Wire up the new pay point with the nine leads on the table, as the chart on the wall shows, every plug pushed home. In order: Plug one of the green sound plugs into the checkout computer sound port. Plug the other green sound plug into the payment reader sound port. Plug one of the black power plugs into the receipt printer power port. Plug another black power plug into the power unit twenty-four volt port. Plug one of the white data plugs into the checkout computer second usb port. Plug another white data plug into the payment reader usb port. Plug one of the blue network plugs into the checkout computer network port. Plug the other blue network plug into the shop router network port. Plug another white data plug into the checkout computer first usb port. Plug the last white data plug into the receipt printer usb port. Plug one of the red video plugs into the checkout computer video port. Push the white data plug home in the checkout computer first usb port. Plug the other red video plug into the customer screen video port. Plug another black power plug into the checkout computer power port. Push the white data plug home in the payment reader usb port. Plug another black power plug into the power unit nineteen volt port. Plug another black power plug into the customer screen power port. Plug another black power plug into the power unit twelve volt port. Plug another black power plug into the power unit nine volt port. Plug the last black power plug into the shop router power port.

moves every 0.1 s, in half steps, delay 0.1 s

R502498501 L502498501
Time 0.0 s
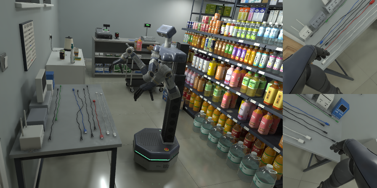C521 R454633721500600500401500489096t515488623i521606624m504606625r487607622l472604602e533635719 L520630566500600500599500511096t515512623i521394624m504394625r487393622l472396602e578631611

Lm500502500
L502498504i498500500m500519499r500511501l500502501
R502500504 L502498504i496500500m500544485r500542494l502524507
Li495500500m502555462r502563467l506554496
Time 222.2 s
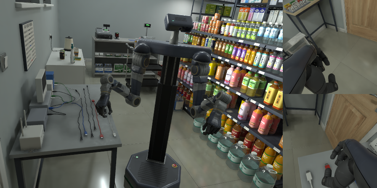C521 R462652528531594485456500410014t517527606i517568608m507544574r490540566l479539560e502650602 L606645498467594507521501598012t518472607i517433608m506457574r490460566l479461560e620649575

R442540512499536502500
R442540512499536502500
R442538512500536500500
R443538511500536500500
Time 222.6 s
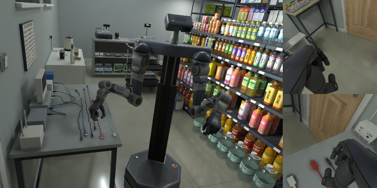C521 R449661530526594477433501426014t517527606i517568608m507544574r490540566l479539560e505650605 L606645497467594507521501598012t518472607i517433608m506457574r490460566l479461560e620649575

R443540511499536502500
R445540512499536502500
R445540512500536500500
R443538511500536500500
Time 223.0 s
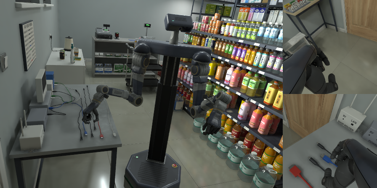C521 R436670532519594470416501446014t517527606i517568608m507544574r490540566l479539560e506650606 L606645497467594507521501598012t518472607i517433608m506457574r490460566l479461560e620649575

R446536510499532502500
R468522507499520502500
hold
R500498503
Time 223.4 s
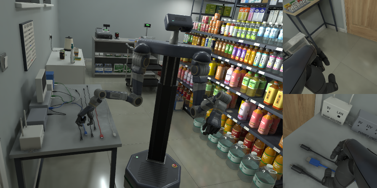C521 R428675533514593467408500460014t517527606i517568608m507544574r490540566l479539560e505650605 L606645497467594507521501598012t518472607i517433608m506457574r490460566l479461560e620649575

hold
R501502498
R508516479500502500500
R515530462
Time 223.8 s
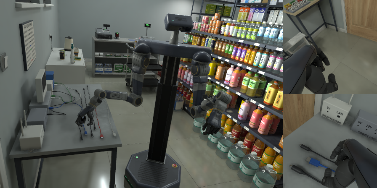C521 R429677531514593467408500461014t517527606i517568608m507544574r490540566l479539560e505650605 L606645498467594507521501598012t518472607i517433608m506457574r490460566l479461560e620649575

R515538466
R511538478
R504530491
R501522498
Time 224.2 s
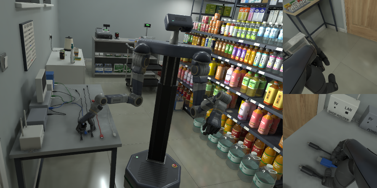C521 R431684525514593467408500461014t517526606i517567607m507544574r490540566l479539560e505650605 L606645497467594507521501598012t518472607i517433608m506457574r490460566l479461560e620649575

R500516503
R500516503t500504501i500496501
hold
hold
